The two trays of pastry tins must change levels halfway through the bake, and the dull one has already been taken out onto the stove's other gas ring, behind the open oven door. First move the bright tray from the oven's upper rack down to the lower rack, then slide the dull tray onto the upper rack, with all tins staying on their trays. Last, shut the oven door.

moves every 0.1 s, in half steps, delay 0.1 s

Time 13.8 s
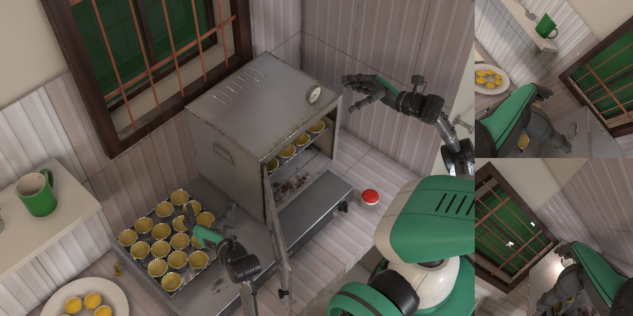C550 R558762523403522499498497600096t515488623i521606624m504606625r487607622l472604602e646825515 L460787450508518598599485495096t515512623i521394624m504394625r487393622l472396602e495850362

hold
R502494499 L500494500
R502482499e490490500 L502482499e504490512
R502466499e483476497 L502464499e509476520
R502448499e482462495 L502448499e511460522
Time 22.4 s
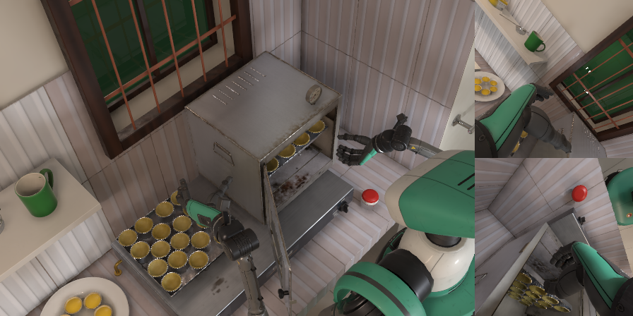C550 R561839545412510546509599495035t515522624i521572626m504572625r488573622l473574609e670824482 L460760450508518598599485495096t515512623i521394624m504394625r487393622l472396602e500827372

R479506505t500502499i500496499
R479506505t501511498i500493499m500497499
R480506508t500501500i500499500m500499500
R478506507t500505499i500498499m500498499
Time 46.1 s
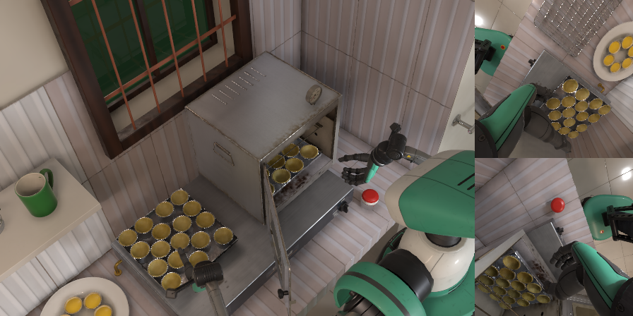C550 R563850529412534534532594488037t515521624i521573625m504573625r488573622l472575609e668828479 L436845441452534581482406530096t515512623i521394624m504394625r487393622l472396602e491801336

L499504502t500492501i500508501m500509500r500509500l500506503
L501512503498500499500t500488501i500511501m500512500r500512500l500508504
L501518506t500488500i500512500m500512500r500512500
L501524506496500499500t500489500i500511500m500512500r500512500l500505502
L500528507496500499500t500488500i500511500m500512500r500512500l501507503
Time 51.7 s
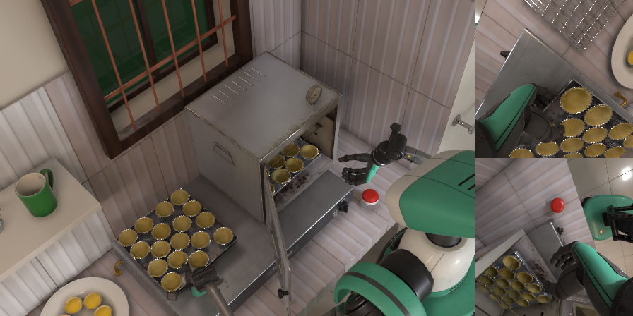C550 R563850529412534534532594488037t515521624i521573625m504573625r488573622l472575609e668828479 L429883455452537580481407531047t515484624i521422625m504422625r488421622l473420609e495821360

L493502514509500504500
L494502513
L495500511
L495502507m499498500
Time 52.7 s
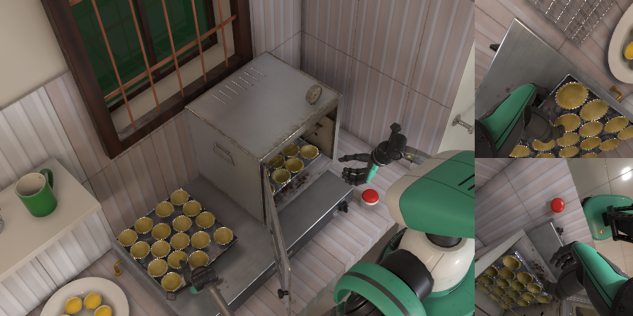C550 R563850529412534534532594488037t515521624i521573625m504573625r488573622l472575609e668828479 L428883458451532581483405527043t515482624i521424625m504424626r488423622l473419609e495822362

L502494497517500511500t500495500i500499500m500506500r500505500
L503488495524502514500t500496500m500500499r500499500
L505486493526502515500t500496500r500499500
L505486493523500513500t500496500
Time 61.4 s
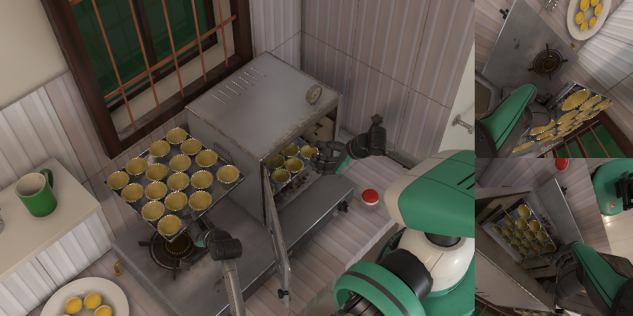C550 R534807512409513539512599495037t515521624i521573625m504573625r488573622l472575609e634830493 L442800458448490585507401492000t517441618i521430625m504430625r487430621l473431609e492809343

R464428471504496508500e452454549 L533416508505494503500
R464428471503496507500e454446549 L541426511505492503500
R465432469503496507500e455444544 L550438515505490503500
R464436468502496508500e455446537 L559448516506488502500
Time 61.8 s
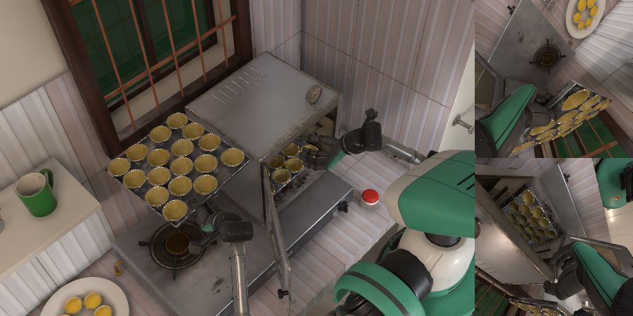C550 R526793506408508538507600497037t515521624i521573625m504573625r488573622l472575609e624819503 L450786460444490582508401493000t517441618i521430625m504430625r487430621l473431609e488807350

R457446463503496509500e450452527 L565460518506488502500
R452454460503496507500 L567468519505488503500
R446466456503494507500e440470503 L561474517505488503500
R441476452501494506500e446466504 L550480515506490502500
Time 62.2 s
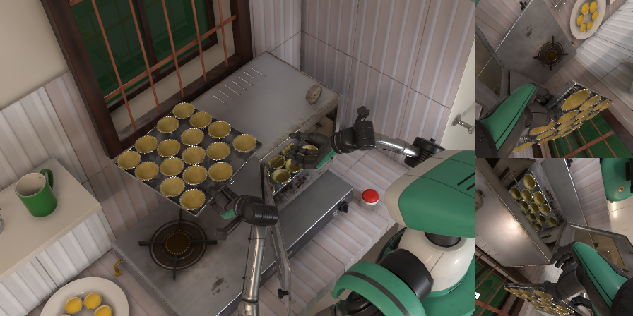C550 R516784498406503535503600499037t515521624i521573625m504573625r488573622l472575609e613811506 L462780464437490577508401493000t517441618i521430625m504430625r487430621l473431609e486808362

R439486451501494506500e448470498 L535486509506492502500
R441490452502494504500 L521490505
R447492457502496504500 L511494502503498502500
R457492463502496504500
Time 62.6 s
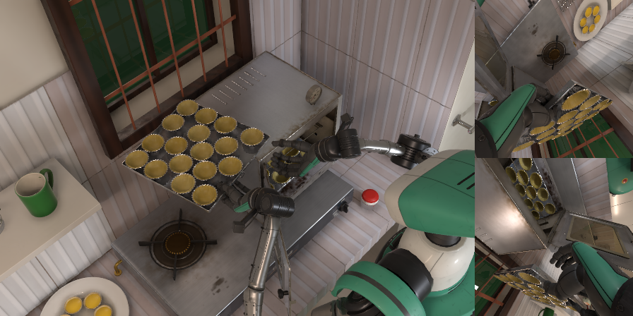C550 R504781489405500532500600500037t515521624i521573625m504573625r488573622l472575609e602807505 L467778465434490575508401493000t517441618i521430625m504430625r487430621l473431609e486808367

R472494474
R484496484
R493498493 L503496499
hold
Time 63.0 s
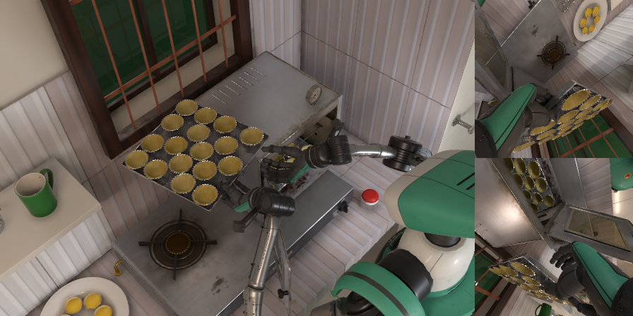C550 R499781485405499531499600501037t515521624i521573625m504573625r488573622l472575609e598806503 L467778465434490575508401494000t517441618i521430625m504430625r487430621l473431609e486808368

hold
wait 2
R499502502
R493504503
R484504506
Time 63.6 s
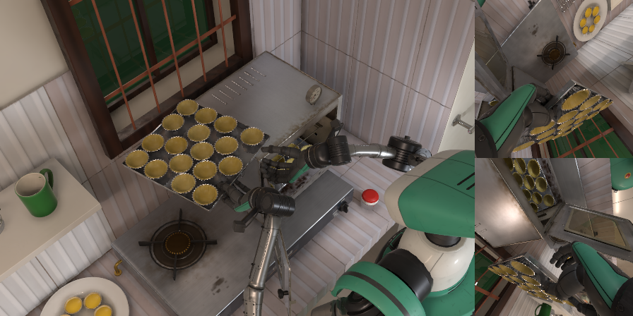C550 R499781486405499531499600501037t515521624i521573625m504573625r488573622l472575609e598806503 L467778465434490575508401494000t517441618i521430625m504430625r487430621l473431609e486808368

R474502509502498501500
R469502510
R466500511
R464498510
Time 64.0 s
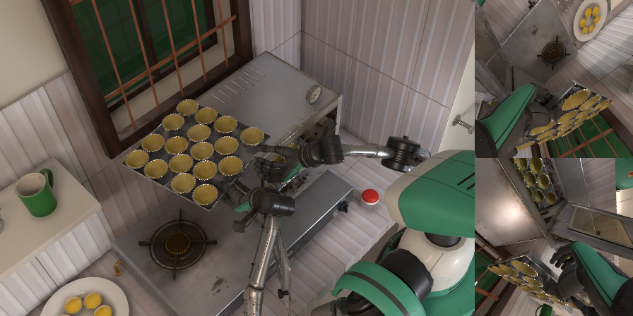C550 R493782488405498531498600501037t515521624i521573625m504573625r488573622l472575609e595805502 L467778465434490575508401494000t517441618i521430625m504430625r487430621l473431609e486808368

R466498511t500502500i500497500m500498500r500497500l500498500
R473500508t500504500i500495500m500495500r500495500l500496500
R479500505i500495500r500495500l500496500e492484502
R489500502t500504500i500495500m500495500r500495500l500495500e499482509
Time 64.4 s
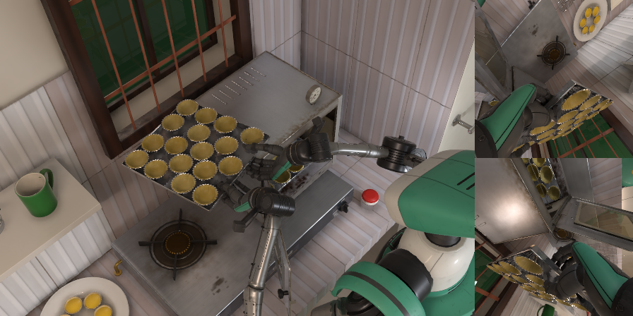C550 R486782490405498531498600501031t515523624i521569626m504569625r488569622l472573609e592803502 L467778465434490575508401494000t517441618i521430625m504430625r487430621l473431609e486808368

R496500502t500503500i500495500m500495500r500495500l500495500e502482511
R502500501t500503500i500495500m500495500r500495500l500495500 Le498496496
R503500499t500503500i500494500m500495500r500495500l500494500
Rt499504500i500494500m500495500r500495500l500494500
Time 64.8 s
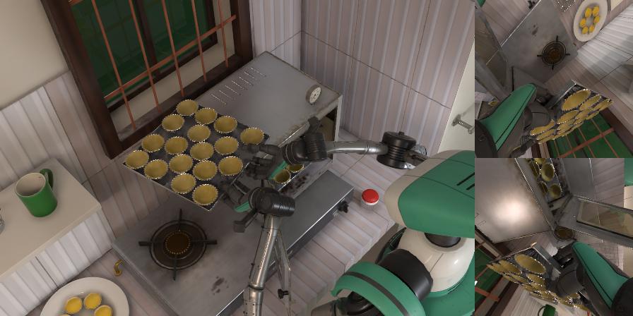C550 R485782490405498531498600501022t516527624i521563626m504563625r488563622l472567610e593800503 L467778465434490575508401494000t517441618i521430625m504430625r487430621l473431609e486808368

Ri500494500m500495500r500495500l500494500 L501496498505500503500t502479485m501511497l499500500
R501500498t500504500i500494500m500495500r500495500l500494500
Rt500504500i500493499m500495500r500495500l500494500
Rt500504500i500499499m500495500r500495500l500494500
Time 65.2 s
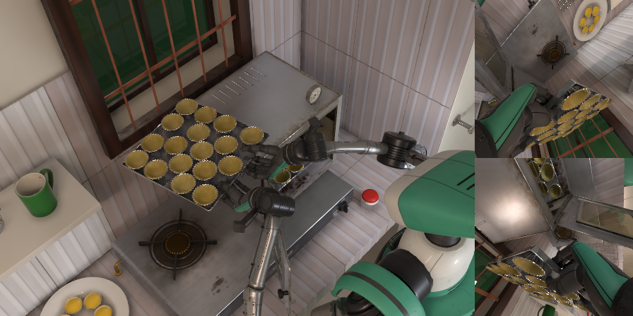C550 R485783490405498531498600501011t515531624i522557626m504557625r488557622l472559610e593801503 L467778465434489575508401493000t517441618i521430625m504430625r487431621l472431609e486808367

Rt500504500m500494499r500494500l500495500
Rt500504500m500495500r500499500
Rt501507498i499497499m500498499r500497499l500497499
Rt503523490i499488495m501494496r501495498l501497499
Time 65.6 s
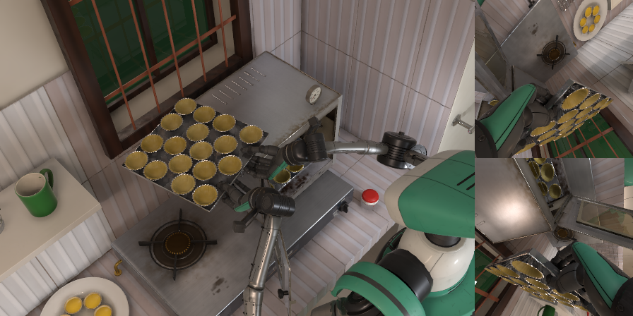C550 R485783490405498531499600501006t515534625i521556625m504554626r487554623l472554610e593801503 L467778465434489575508401493000t517441618i521430625m505430625r488431621l472431609e486808367

Rt505537481i498480491m501489493r501493497
Rt505536479i498480490m501486492r501491496l502496499
Rt504532482
Ri496480490l502495498
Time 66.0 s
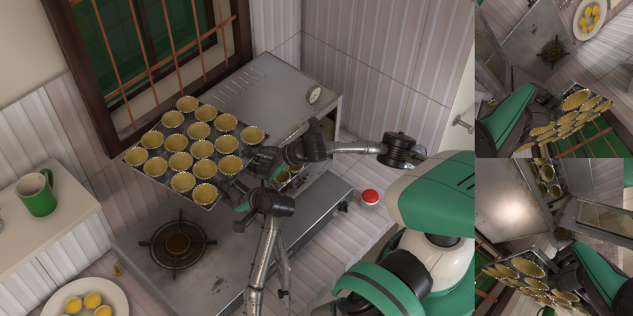C550 R485783490405499530500600502000t516542622i523552624m502553625r487553622l472553610e593800503 L467778465434489574509401493000t517442618i521431625m505431625r488431621l472431609e486808367

Rt504532481r502491496
hold
hold
hold
Lt503477484l501500500
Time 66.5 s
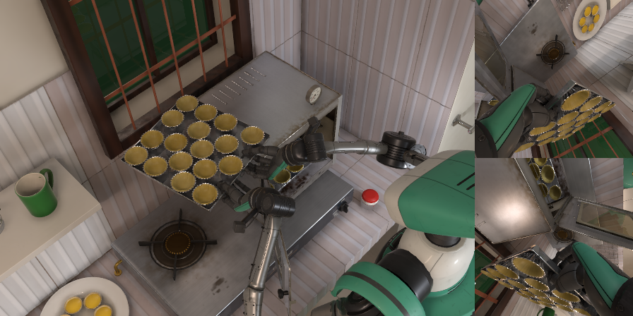C550 R485783490405499531500600502000t516542622i522552624m501552625r488553622l472552609e593800503 L467778465434488574509401492000t517442618i521431625m505431625r488431621l472431609e486808367

R504492498
hold
hold
Rt503532482i497480489m504486492l503495498
hold
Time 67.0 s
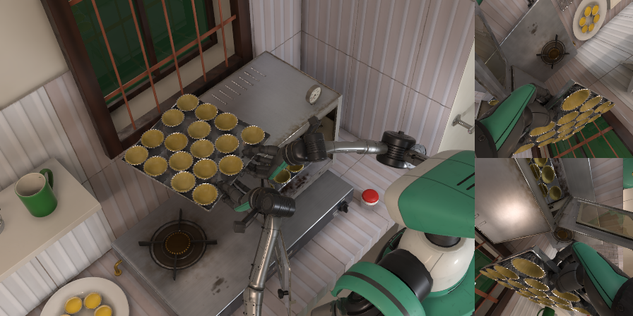C550 R485783490405499531500600502000t515542622i522552624m501552625r488553622l472553609e592800503 L467778465434488574509401492000t517442618i521431625m505431625r488432621l473431609e486808367

hold
L501496498505500503500
hold
L503498499503500502500
hold
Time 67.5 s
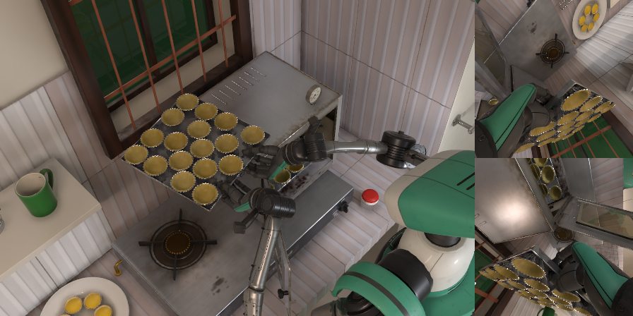C550 R485782490405499531500600502000t515541622i521551624m502552625r488553622l472553609e592800503 L467777465434487574510401491000t517442618i521431625m505431625r488432621l473431609e486808367

L503500499498500499500t502482488i499516495m500507498r500503499l500501500
Rt503531483r501491495 Lt501494497i500505499m500502500r500501500
Lt500501500i500499500m500499500r500499500l500499500
L500500500t500501500i500499500m500499500r500499500l500498500
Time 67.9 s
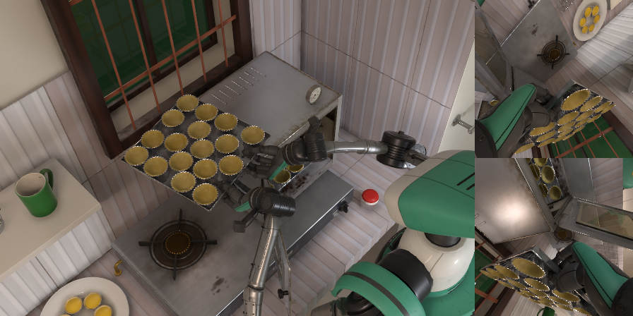C550 R485783490405500531500600502000t515542622i521552624m502552625r487552622l472552609e592800503 L467778465434489575508401493000t517444619i521430625m504430625r487431621l473432609e486808367

R501494498 Lt500501500i500498500m500498500r500498500l500497500
Lt500501499i500498500m500497500r500497500l500497500
Lt499509501i500494500m500494500r500494500l500494500
Lt499529503i500488500m500489500r500489500l500490500
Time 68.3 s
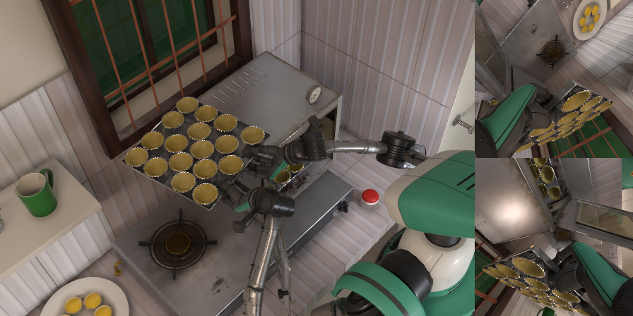C550 R485782490405500531501600502000t515542622i521552624m501552625r487552621l472552609e592800503 L467778465434488575509401492007t517449619i521427625m504426625r487427621l473427609e486808367

Rt502530484i498478488m504485492 Lt499543503i500485500m500486500r500486500l500487500
Lt499535502i500490500m500491500r500491500l500492500
Lt499515501i500497500m500498500r500497500l500498500
Rr502493497l501498499 Lt499501501i500502500m500502500r500502500l500502500
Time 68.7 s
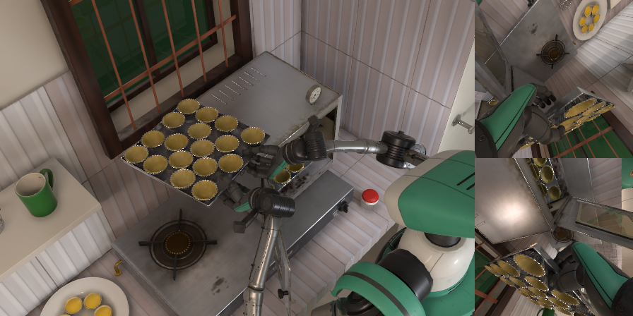C550 R485782490405500530501600501000t515542622i520553624m502552625r487551621l473550608e592800503 L467778465434488575509401492060t515489623i521413625m504414625r487415621l473416609e486808367

Lt500497501i500504500m500504500r500503500
Li500504500m500504500r500504500
Li500504500m500504500
Li500504500
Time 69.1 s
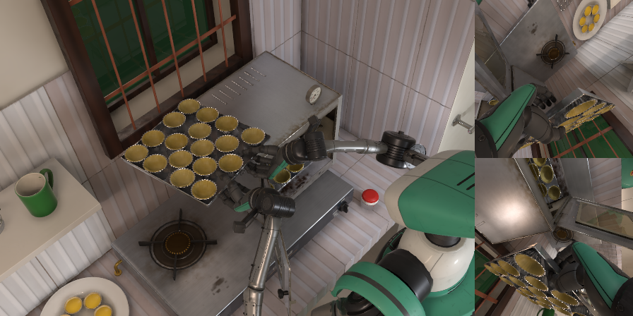C550 R485782490405500530501600501000t515542622i520553624m502552625r488551621l472550608e592800503 L467778465434488574509401492053t515486624i521418625m504419625r487419621l473418610e486808367

hold
hold
Rt501529485i499477487m503485491l500499500
R500496500 L504500498498500499500
R498496503 L506500495
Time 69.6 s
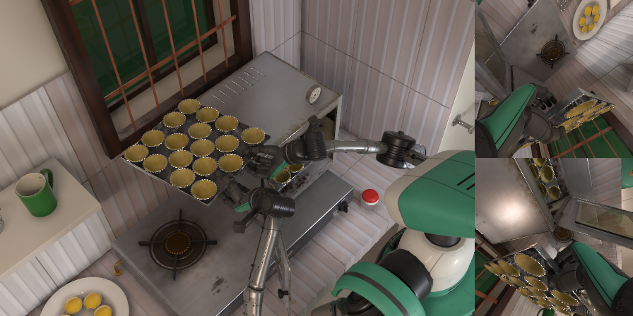C550 R485782490405500530501600501000t515542622i520552624m504552625r488551621l472550609e592800503 L467778465434488574509401492051t515486624i521421625m504420625r487419621l473418610e486808367

R493496507m501487492 L510500492
R489496512 L512500486
R488496514 L515500481
R490496515 L515500479
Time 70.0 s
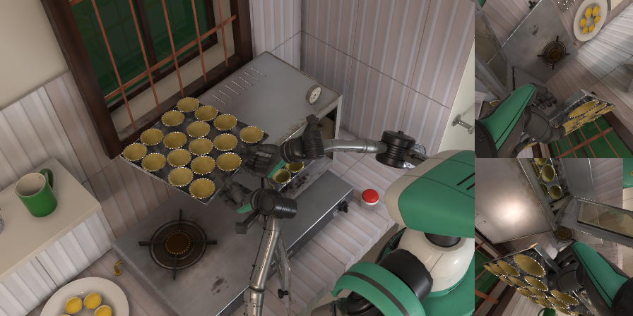C550 R483782492405500531500600501000t515542622i520552624m504552625r488551621l472550609e592799503 L469778463434489575509401493051t515486624i521421625m504420625r487419621l473418610e486808365

R493498510 L508500474
R495496507 L495502468
L482506459
L474508456
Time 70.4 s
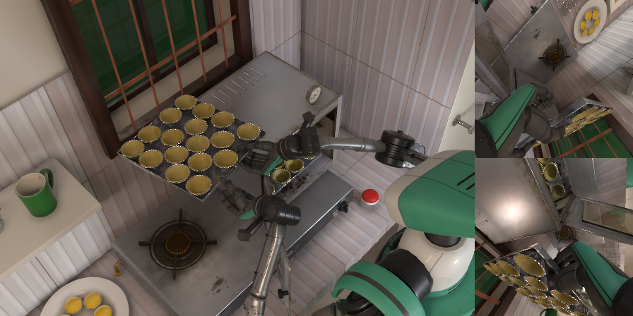C550 R482782494405500530500600501000t515542622i520552624m504552625r488551621l472550609e591799503 L469779458434489575508401493051t515486624i521421625m504420625r487419621l473418610e487808358

L477506463
L484504474
L493502488
R502498501
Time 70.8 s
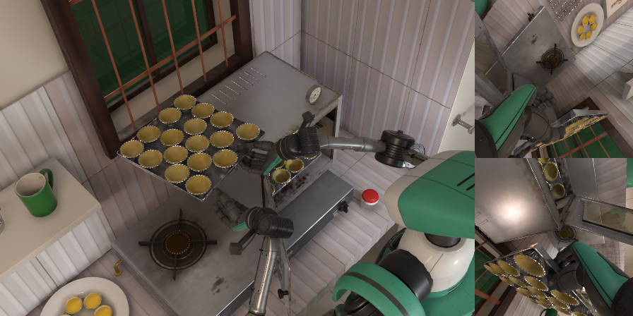C550 R482782494405500530500600501000t515542622i520552624m504552625r488551621l472550609e591799503 L465780451434489575509401493051t515486624i521421625m504420625r487419621l473418610e488806349

Rt501528486i499477487l501498499 L503498499
hold
hold
hold
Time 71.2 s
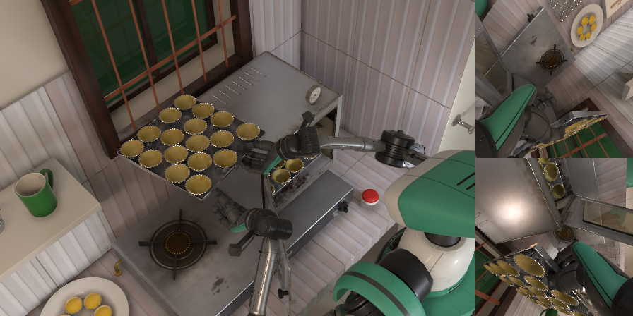C550 R482782494405500531501600501000t515541622i520552624m504552625r488551621l472550609e591799503 L465780451434489575509401493051t515486624i521421625m504420625r487419621l473418610e488806349

hold
hold
L502500497
hold
hold
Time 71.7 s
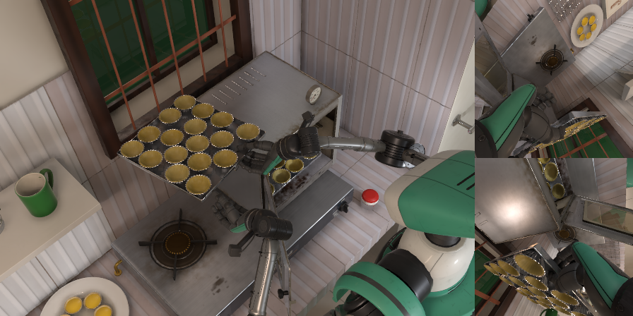C550 R482782494405500530501600501000t515541622i520552624m504552625r488551621l472550609e591799503 L465780451434489575509401493051t515486624i521421625m504420625r487419621l473418610e488806348

hold
R505496506 L499502497499498497500t500496500i500504500m500505500r500505500l500504500
R511494515503498507500 L495506497499498494500
R521494529504498508500 L490516493499496487500t500496500i500504500m500505500r500505500
R531490543508498510500 L485524490499494480500t500496500i500504500m500505500r500505500l500503500
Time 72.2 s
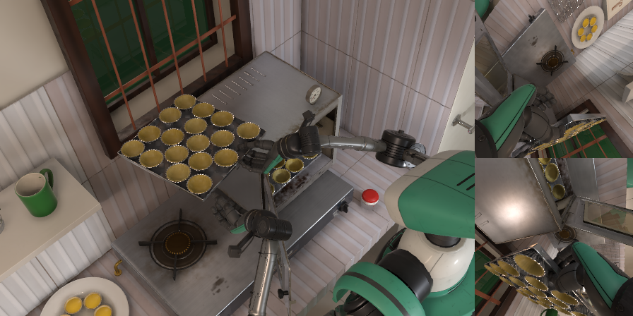C550 R483782496405499530500600502000t515541622i520552624m504552625r488551621l472550609e594799504 L464781450433491574506400493044t515483624i521424625m504425625r487424621l473421609e488807348

R541488557508496513500 L481532485499492473500t500496500i500504500m500505500l500503500
R551486564510494514500 L476538481499490470500t500496500i500504500m500505500r500504500l500503500
R563490557509494511500 L472542481499488466500t500496500i500504500m500505500r500504500l500504500
R570490546508494510500 L472544481499488466500t500496500m500505500r500504500
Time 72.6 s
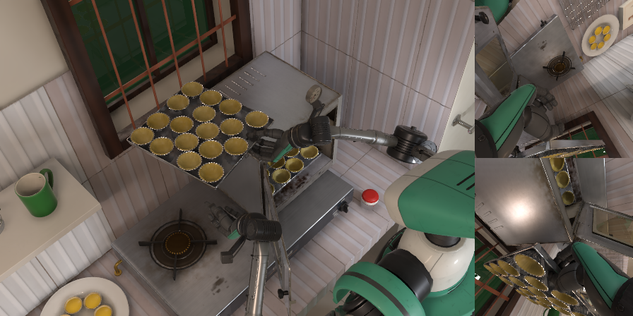C550 R491780507404493527495600507000t515541622i520552624m504552625r488551621l472550608e607801510 L459789447429505570487401494034t515478624i521429625m504431625r487429621l473425609e490808347

R580492525506494509500 L475542480500488464500t500496500i500503500m500505500r500504500l500504500e509518504
R585492510504494508500 L480542479499488463500t500496500i500503500m500505500r500504500l500504500
R592492493i499476486 L485540480499488463500t500496500i500503500m500505500r500504500l500504500
R597492486501496506500 L491540482498486464500t500496500i500503500m500505500r500504500l500505500
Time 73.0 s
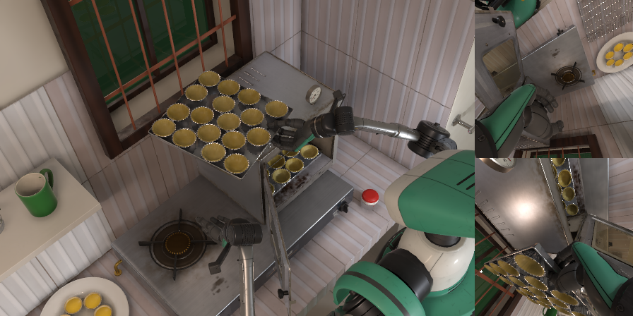C550 R508779512403490522493599510000t515541622i520552624m504552625r488551621l472550608e625802513 L454799443427524564463407492024t515474624i521433625m505437625r487434621l473430609e491811348

R597494482499494504500 L494538484499486466500t500496500i500503500m499505500r500504500l500505500
R598494485499494504500 L496534485500488464500t500496500i500503500m499505500r500504500l500505500
R596496491499496504500 L499534487499488463500t500496500i500503500m500505500r500504500l500506500
R594496501501496506500 L502530487499488463500t499496500i500503501m500505500r500504500l500506500
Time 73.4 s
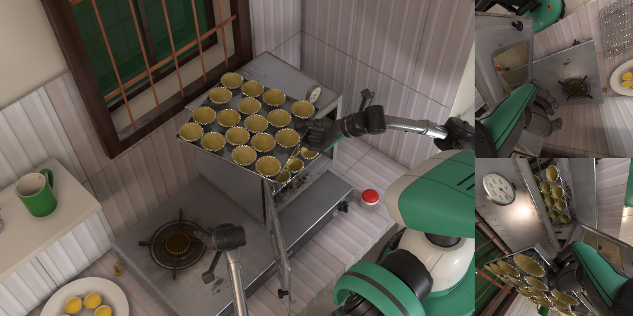C550 R527779509402491519492599510000t515541622i520552624m504552625r488551621l472550608e646800513 L452807440430542558442420489014t516469624i521437625m504444625r487439621l473436610e492813349

R589496512501496506500e632452467 L507528490499488466500t499495500i500503501m500505500r500504500l500506500
R585496522499496504500 L508524491500488468500t500495500i500505500r500504500l500506500e501504506
R569496523499496504500e620410452 L509520494499490473500t500495500i500507500r500504500l500506500e498496499
R546494517499496504500e576446460 L507514493499494480500t500495500i500506500r500505500e496490492
